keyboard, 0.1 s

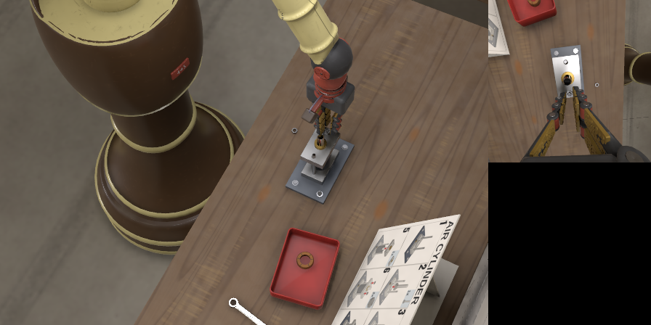R 66 1626 864, 0 100 0, -84 0 54, 14. Camera 1767, -7 90 43, 100 8 0

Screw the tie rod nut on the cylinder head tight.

> d1 s1 e13 x4
